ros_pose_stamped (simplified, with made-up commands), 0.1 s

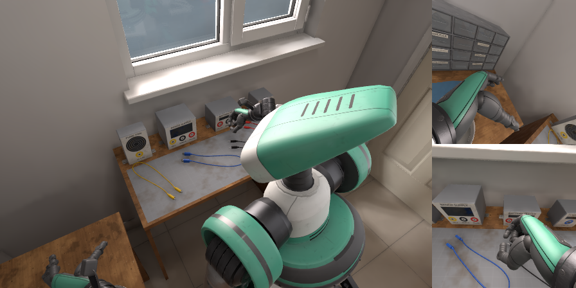R 509 -196 890, 20 50 -84, 87 -48 -8, 4, tips 18 33 106, 18 60 107, 6 44 74, -10 40 66, -21 39 60. L 346 484 1005, 80 -38 -46, -41 -91 5, 96, tips 15 12 123, 21 -106 124, 4 -106 125, -13 -107 122, -28 -104 102. Base. Camera -48 397 1648, 51 -47 -73, -67 -75 2
right_pose: {position: {x: 0.5087, y: -0.1955, z: 0.8898}, orientation: {x: -0.833, y: -0.477, z: -0.218, w: 0.174}}
right_gripper: {position: 0.0035}
right_thumb: {thumb_x: 0.0175, thumb_y: 0.0332, thumb_z: 0.1056}
right_index: {index_x: 0.0182, index_y: 0.0597, index_z: 0.1071}
right_middle: {middle_x: 0.0063, middle_y: 0.0438, middle_z: 0.0738}
right_ring: {ring_x: -0.0097, ring_y: 0.0404, ring_z: 0.0658}
right_little: {little_x: -0.0210, little_y: 0.0394, little_z: 0.0595}
left_pose: {position: {x: 0.3455, y: 0.4838, z: 1.0053}, orientation: {x: 0.838, y: -0.166, z: 0.504, w: 0.130}}
left_gripper: {position: 0.0960}
left_thumb: {thumb_x: 0.0150, thumb_y: 0.0120, thumb_z: 0.1231}
left_index: {index_x: 0.0211, index_y: -0.1056, index_z: 0.1242}
left_middle: {middle_x: 0.0040, middle_y: -0.1062, middle_z: 0.1253}
left_ring: {ring_x: -0.0126, ring_y: -0.1069, ring_z: 0.1215}
left_little: {little_x: -0.0281, little_y: -0.1044, little_z: 0.1022}
base: {forward: 0.0000, left: 0.0000, turn_left: 0.000}

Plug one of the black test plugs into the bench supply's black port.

right_pose: {position: {x: 0.4941, y: -0.2108, z: 0.8621}, orientation: {x: -0.853, y: -0.460, z: -0.201, w: 0.144}}
right_gripper: {position: 0.0056}
right_thumb: {thumb_x: 0.0176, thumb_y: 0.0316, thumb_z: 0.1064}
right_index: {index_x: 0.0179, index_y: 0.0619, index_z: 0.1080}
right_middle: {middle_x: 0.0062, middle_y: 0.0443, middle_z: 0.0738}
right_ring: {ring_x: -0.0098, ring_y: 0.0405, ring_z: 0.0662}
right_little: {little_x: -0.0210, little_y: 0.0394, little_z: 0.0599}
left_pose: {position: {x: 0.3456, y: 0.4839, z: 1.0052}, orientation: {x: 0.838, y: -0.166, z: 0.504, w: 0.130}}
base: {forward: -0.0001, left: 0.0001, turn_left: 0.001}
